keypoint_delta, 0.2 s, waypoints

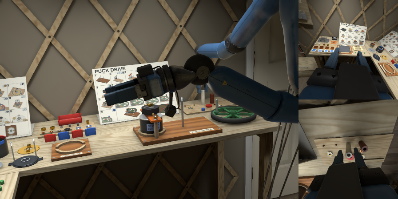R 271 440 1750, 0 100 0, 93 0 36, 36. L -105 187 750, -97 20 -10, -10 0 100, 56. Base. Camera 531, -2 26 97, 100 7 0

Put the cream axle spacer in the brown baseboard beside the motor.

R501503500532500512465500486 L500499500500501500499500500 B500500500
